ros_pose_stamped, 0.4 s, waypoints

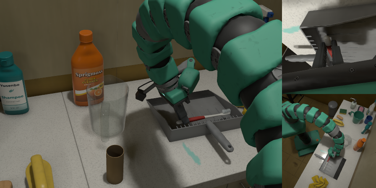R 304 -538 49, -43 -12 -89, 69 -69 -23, 13. Camera 130 213 676, 31 -75 -58, -91 -42 5
pose: {position: {x: 0.3038, y: -0.5385, z: 0.0491}, orientation: {x: -0.890, y: -0.393, z: 0.228, w: 0.031}}
gripper: {position: 0.0130}

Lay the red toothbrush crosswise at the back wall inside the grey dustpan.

pose: {position: {x: 0.3016, y: -0.5370, z: 0.0245}, orientation: {x: -0.898, y: -0.380, z: 0.219, w: 0.036}}
gripper: {position: 0.0000}
